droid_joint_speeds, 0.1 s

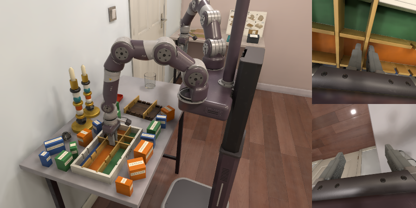R joints 51 33 22 77 0 47 -51, 353 -546 239, 0 0 -100, 0 100 0, 94. L joints 23 53 24 92 1 11 -18, 408 335 40, 0 0 -100, -10 100 0, 17. Torso joints 910. Base. Camera -157 1041 813, 36 -77 -53, -91 -42 1

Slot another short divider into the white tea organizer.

[0.01, 0.00, 0.00, 0.00, 0.00, 0.00, -0.01, 0.00, -0.08, -0.58, -0.03, 0.41, -0.05, 0.20, 0.21, 0.82, 0.001, 0.000, 0.000, 0.00]
